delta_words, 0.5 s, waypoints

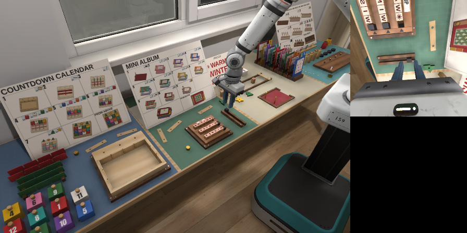R 227 610 798, -1 100 0, -55 0 83, 27. Base. Camera 1416, -2 65 76, 100 3 0

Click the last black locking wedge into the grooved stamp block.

R right 4 down 14 away 4 tipaway 0 B500500500
